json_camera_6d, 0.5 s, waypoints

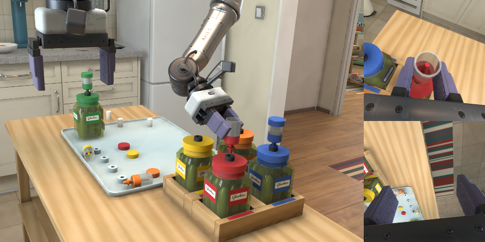R -167 -67 618, -4 95 32, -87 12 -47, 94. L 106 16 883, 58 70 -42, -72 19 -67, 32. Base. Camera 1330, 4 -95 -32
{"right": {"position": [-0.167, -0.067, 0.618], "rotation": [0.485, 0.296, -0.823, -0.874, 0.121, -0.471], "gripper": 0.094}, "left": {"position": [0.106, 0.016, 0.883], "rotation": [0.391, -0.686, -0.614, -0.719, 0.190, -0.669], "gripper": 0.032}, "base": [0.000, 0.000, 0.000]}

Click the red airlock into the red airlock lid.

{"right": {"position": [-0.167, -0.067, 0.618], "rotation": [0.485, 0.296, -0.823, -0.874, 0.121, -0.471], "gripper": 0.094}, "left": {"position": [0.105, 0.028, 0.889], "rotation": [0.386, -0.691, -0.611, -0.718, 0.191, -0.669], "gripper": 0.000}, "base": [0.000, 0.000, 0.000]}
